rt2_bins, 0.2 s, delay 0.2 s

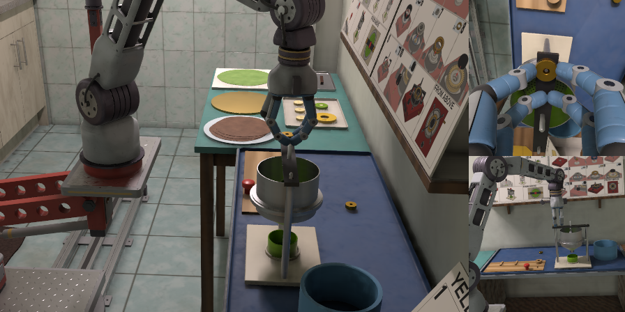R 767 -362 244, 0 0 -100, 99 11 0, 19, tips 18 -18 147, 18 18 146, -18 7 143, -18 -7 143. Camera 695 -1388 675, -3 91 -42, 100 4 2

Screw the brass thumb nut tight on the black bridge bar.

0 123 132 128 128 128 37 245 128 127 128 128 130 128 128 129 128 128 127 128
